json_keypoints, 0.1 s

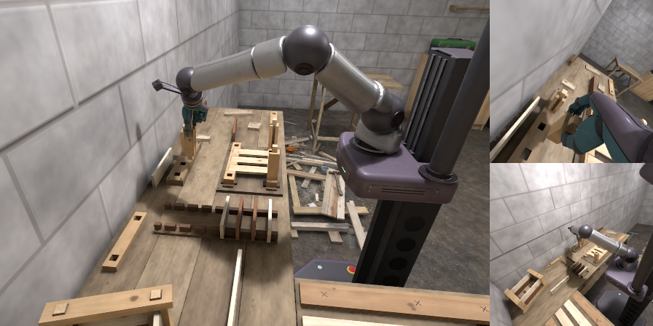R 656 -99 171, 13 0 -99, 0 -100 0, 31, tips 15 24 124, 24 70 125, 7 70 126, -10 40 58, -21 40 52. Base. Camera 393 834 606, 6 -86 -51, -100 -9 3
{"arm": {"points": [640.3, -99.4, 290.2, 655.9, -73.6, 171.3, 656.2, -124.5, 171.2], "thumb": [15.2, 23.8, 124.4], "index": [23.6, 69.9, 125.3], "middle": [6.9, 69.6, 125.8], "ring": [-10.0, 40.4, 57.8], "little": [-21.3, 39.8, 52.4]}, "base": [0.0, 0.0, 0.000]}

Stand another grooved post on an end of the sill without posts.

{"arm": {"points": [568.8, -69.7, 293.8, 584.1, -51.3, 174.8, 584.2, -87.3, 174.7], "thumb": [16.2, 41.8, 119.5], "index": [22.6, 61.5, 123.4], "middle": [6.4, 59.1, 122.5], "ring": [-10.4, 40.7, 57.5], "little": [-20.9, 40.0, 52.0]}, "base": [0.0, -0.1, 0.000]}
